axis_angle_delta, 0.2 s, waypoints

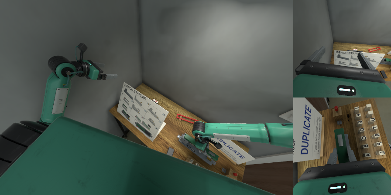R 370 -302 97, -20 -53 -82, -93 37 -1, 32. L 492 376 474, 77 -29 -57, -41 -91 -9, 110. Base. Camera 125 25 835, 57 19 -80, 32 -95 0

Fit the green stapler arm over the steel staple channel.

right position: -0.2 0.1 0.0; rotation: 0.94 -0.33 0.00 0.1; gripper: 2.2
left position: 0.0 0.0 0.0
base: 0.0 0.0 0.0
